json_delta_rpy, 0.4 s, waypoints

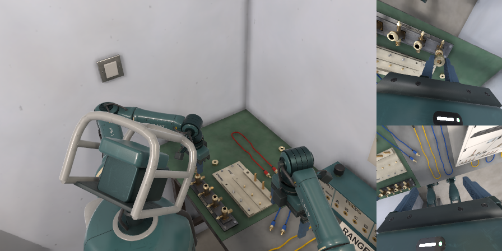R 413 -51 267, 0 0 -100, 0 -100 0, 110. L 324 368 104, 1 1 -100, -26 97 0, 25. Base. Camera -5 -517 1096, 26 73 -64, 92 -39 -8

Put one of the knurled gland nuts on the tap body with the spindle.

{"left": {"position": {"x": 0.2, "y": 0.0, "z": -10.6}, "rotation": {"roll": 0.0, "pitch": -0.1, "yaw": 0.0}, "grip": 0.13}}
